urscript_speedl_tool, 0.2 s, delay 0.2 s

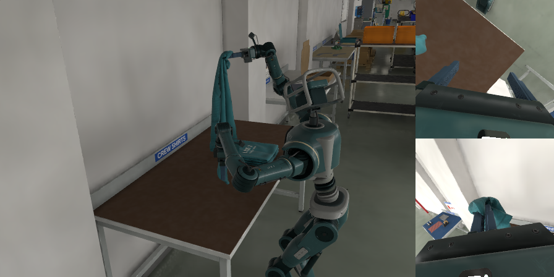R 93 268 1792, -98 9 -16, -15 8 99, 4. L 41 746 1469, -1 100 0, -11 0 -99, 110. Base. Camera 1829, -2 37 93, 100 5 0

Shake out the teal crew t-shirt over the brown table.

speedl(in_tool([0.000, 0.000, 0.000, 0.00, 0.00, 0.00]), a=5) # right
rq_move(241) # right
speedl(in_tool([0.000, 0.000, 0.000, 0.00, 0.00, 0.00]), a=5) # left
rq_move(0) # left
set_base([0.000, 0.000, 0.00])
